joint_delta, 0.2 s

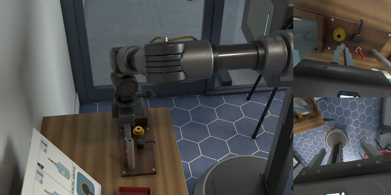R joints 135 36 -86 139 -79 46 -161, 328 -205 393, 0 0 -100, 0 -100 0, 110. L joints 95 12 -121 85 -61 7 -12, 554 133 50, 0 1 -100, -7 100 1, 12. Torso joints 704. Base. Camera 513 1070 964, -2 -77 -63, -100 4 -2

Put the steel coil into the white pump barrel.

L509503505508494505504497 B500500500
